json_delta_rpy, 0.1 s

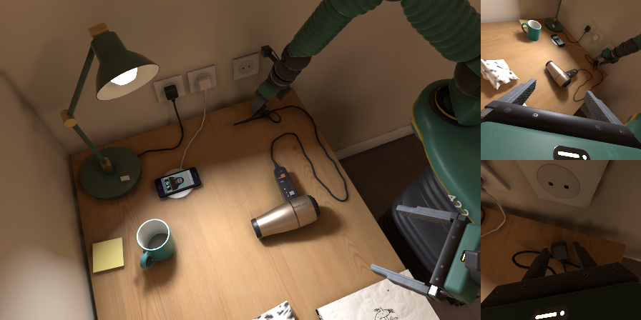R 399 -552 47, 19 -32 -93, -89 -45 -3, 54. L 410 15 279, 31 -67 -67, -79 -57 21, 110. Base. Camera 739 98 908, -20 -48 -86, -92 40 -1

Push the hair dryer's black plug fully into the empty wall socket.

{"right": {"position": {"x": 0.2, "y": -1.7, "z": -4.1}}}
